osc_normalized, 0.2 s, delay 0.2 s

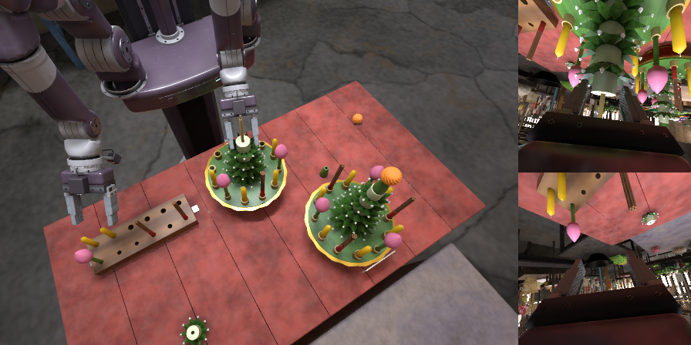R 390 -392 1039, 63 -38 -68, 52 85 0, 76. L 380 23 1042, 69 -25 -68, 35 94 1, 58. Base. Camera 766 -149 1662, -40 23 -89, 50 86 0

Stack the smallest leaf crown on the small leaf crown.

[0.168, 0.040, -0.037, 0.005, 0.015, 0.082, -0.10, -0.102, 0.063, 0.095, 0.006, 0.015, -0.083, -0.23, 0.000, 0.000, 0.000]
